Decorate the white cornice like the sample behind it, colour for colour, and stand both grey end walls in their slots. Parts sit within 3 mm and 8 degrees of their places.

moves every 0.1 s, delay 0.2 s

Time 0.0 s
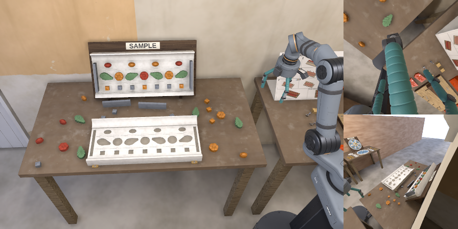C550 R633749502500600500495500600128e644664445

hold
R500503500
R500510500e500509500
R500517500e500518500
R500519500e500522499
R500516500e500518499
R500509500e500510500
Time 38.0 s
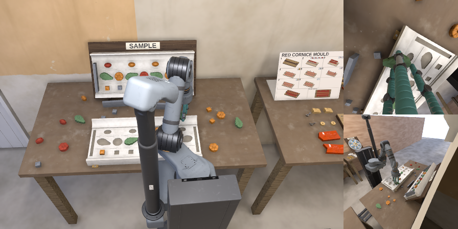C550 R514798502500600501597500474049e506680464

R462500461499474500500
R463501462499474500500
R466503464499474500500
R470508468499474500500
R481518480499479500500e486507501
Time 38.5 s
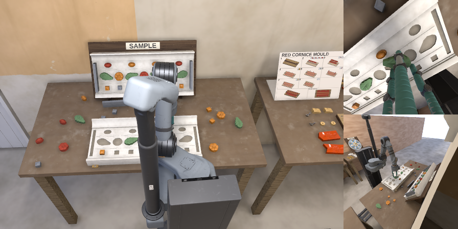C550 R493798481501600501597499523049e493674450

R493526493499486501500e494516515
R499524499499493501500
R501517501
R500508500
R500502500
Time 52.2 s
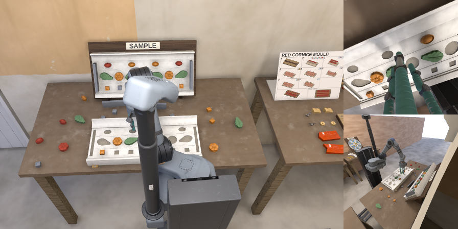C550 R459802487500600500592500540042e471682451

R550500523500497500500
R550500524500497500500
R549500524500497500500e529507515
R549500524500497499500e529506515
R549500523500496499500e531506517
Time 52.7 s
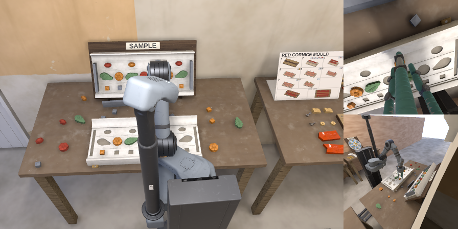C550 R487802500500600499589500546042e488683462

R550500524501496499500
R550500524501497500500
R549500524500497500500
R549500524500497500500
R549500524501497499500
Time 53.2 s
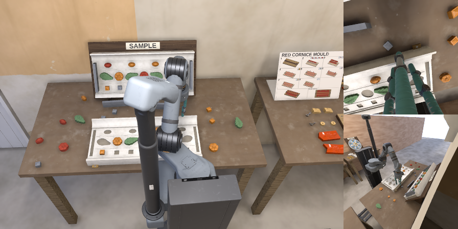C550 R514802513500600500586500551042e506686471

R549500524501497499500
R549500524501496500500
R549502524501496500500
R548505523500497500500
R540510519500497500500
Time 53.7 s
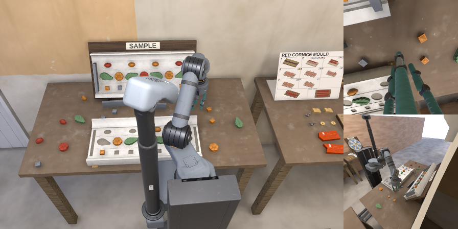C550 R540802525500600499582500557042e525693481

R531514515501497500500
R517516509
R507514504501498499500
R501508501
hold
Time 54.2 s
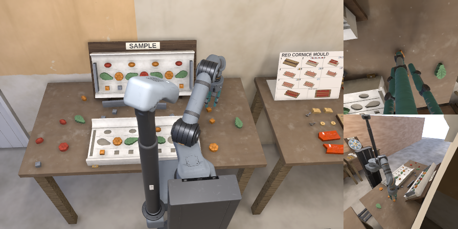C550 R560807534500600499579501561042e540704488

R499500500501500500500
hold
hold
R500505500500499500500
R500510500500498500500
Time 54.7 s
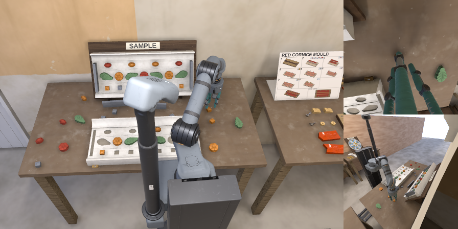C550 R560810535500600500578500562042e539705488

R500516501
R500518501
R500516500
R500512500
R500507500
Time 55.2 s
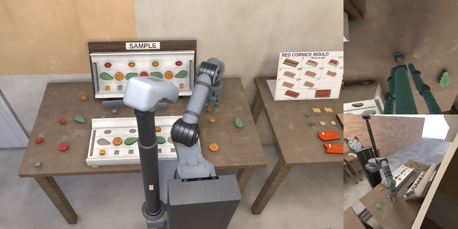C550 R560816535500600500577500564042e540709490

R500503500
R500501500
hold
R500500500500500500478
hold
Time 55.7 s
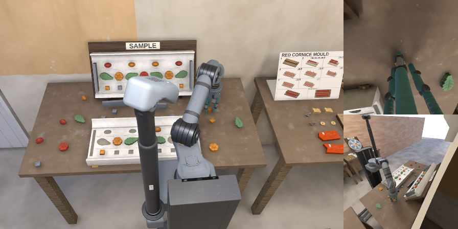C550 R560819535500600500577500564042e540711491

hold
hold
hold
hold
hold
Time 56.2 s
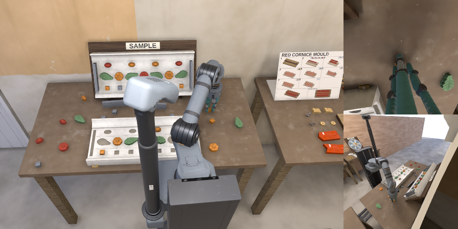C550 R560819535500600500577500564028e540711491

R500500500500500500490
R500499500
R500492500500501500500
R498483499500502500500
R493473494500503500500
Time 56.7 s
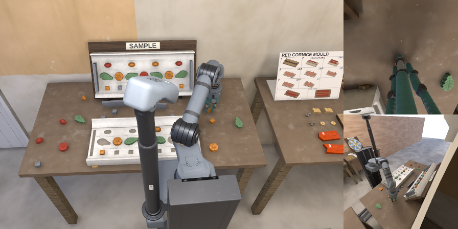C550 R560819535500600500577500564027e540711491

R487467488500503500500
R477467480499503500500
R468473473499504500500e471471478
R462480469499504500500
R459486466498504500500
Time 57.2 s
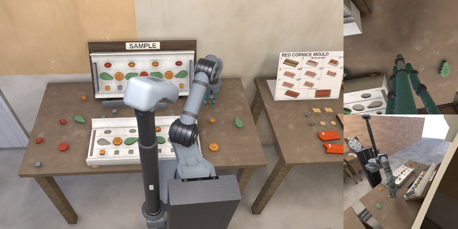C550 R554805530500600501580499560027e535698484

R460491465498504500500
R460495465499504501500
R459497465499504501500
R459499465499504500500
R459500466499504500500
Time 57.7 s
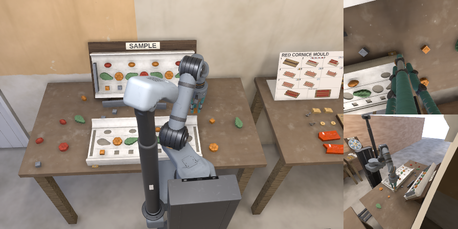C550 R533798512500600501585499553027e518685470

R459500466499503500500
R460500465499503500500
R460500465499504500500
R459500465499504501500
R459500466499504501500
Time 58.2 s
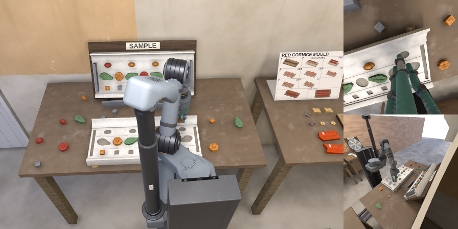C550 R511797494501600501588499547027e502677457

R460500466499504500500
R460500466499504500500
R459501465500503500500
R459502466500503501500e474499471
R460506466499504501500e474504472
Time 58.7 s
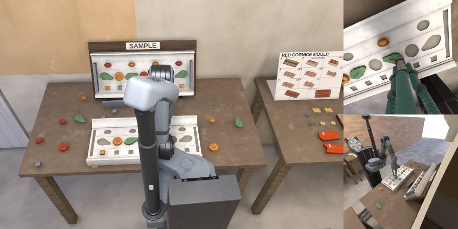C550 R489797475501600500592499540027e488673443

R463510468499504500500e475507479
R472518476500504500500e479511492
R482523485500504501500
R491521493500503501500
R497515498500502500500
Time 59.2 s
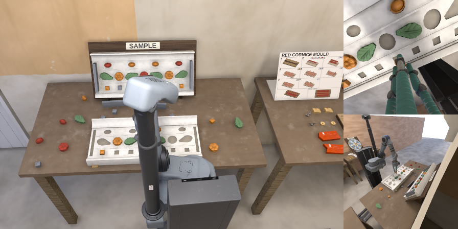C550 R469802458501600500594499534027e474676432

R500508500
hold
hold
hold
hold
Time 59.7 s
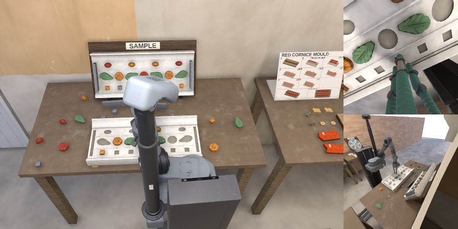C550 R466809456500600500595500531027e471680436

R500501500
R500502500
R500504501500501501500
R500505500
R501505500
R500504500
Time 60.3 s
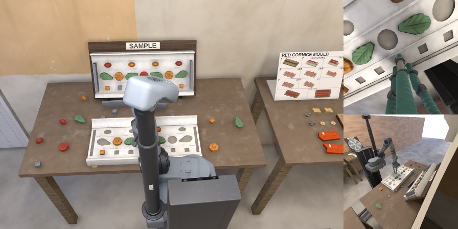C550 R466811456500600500595500530027e471681437

R500504500
R500504500
R500504500
hold
hold
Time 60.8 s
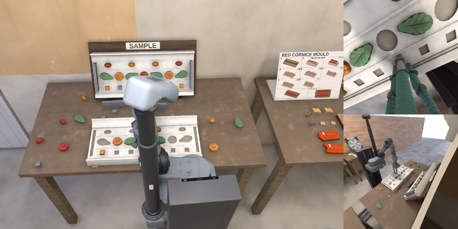C550 R466813456500600500595501530027e471683439

R500500500499500500510
R500500500499500500508
hold
hold
R500499500
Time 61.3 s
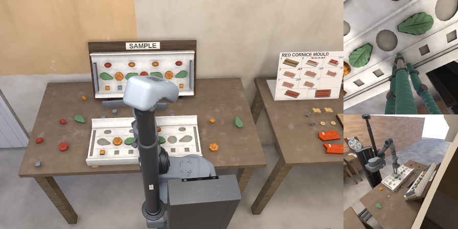C550 R467813456500600499595501530035e471683439

R500493500
R502486500501500500500
R512483501501498500500e511489486
R526485502500496500529e520491486
R539491504500494500500e526495493
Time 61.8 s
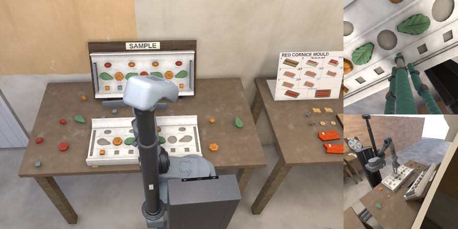C550 R467809456500600500595500530035e472681437

R548497506500492500500e529500500
R551500506499491499500e531503504
R552501505499492499500e531503507
R552501506500492499500
R552501506500491499500
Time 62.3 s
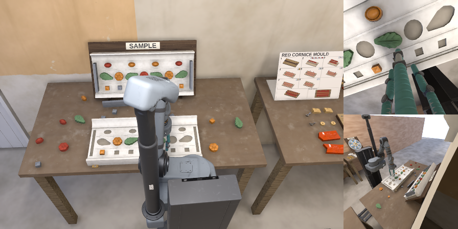C550 R490806459499600499590501543062e486678434

R552500506500491499500
R552500506500491499500
R552500506500491499500
R552501505500491499500
R552500505500491499500
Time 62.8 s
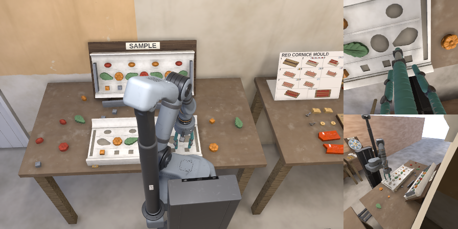C550 R518806462499600500582501557064e504679439

R551500506500492499500
R550500506500492499500
R548501506500491499500
R542503505500491499500
R534506504500492499500
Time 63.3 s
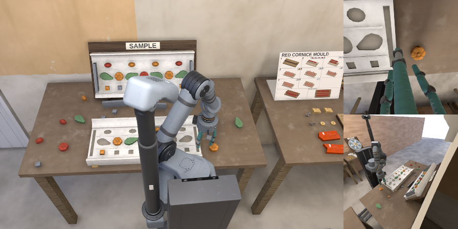C550 R546806465499600499572501570064e522682443

R521508502501493499500
R510509501501495499500
R502507500
hold
hold
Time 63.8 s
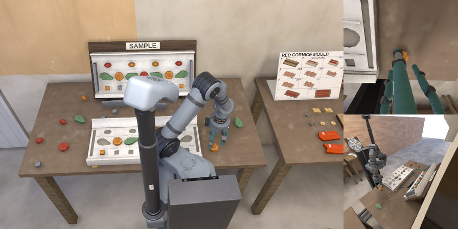C550 R559810466499600500562501578064e533686447

R500499500
R500500500
R501505501500499500500
R501510501
R501515501
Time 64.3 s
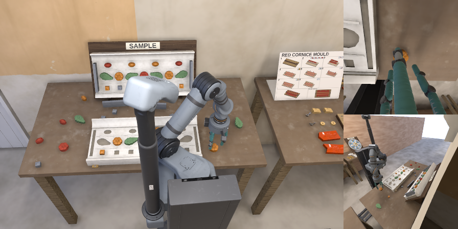C550 R559811466500600500562500578064e533687447

R501517501
R500515500
R500510500
R500506500
R500503500
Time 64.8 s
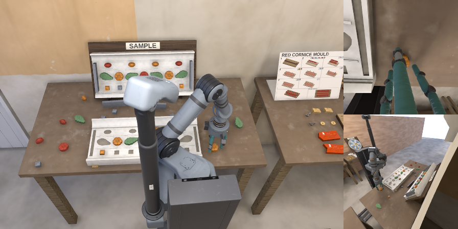C550 R559818466500600500562500579064e536692450

hold
hold
R500500500500499500478
hold
hold
hold
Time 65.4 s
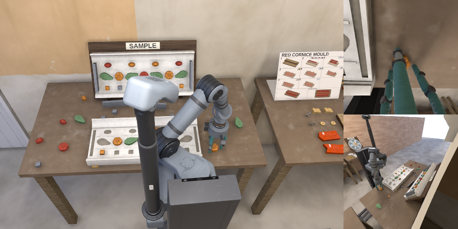C550 R559819466500600500561500579063e537693450

hold
hold
hold
R500500500500500500490
R499499500
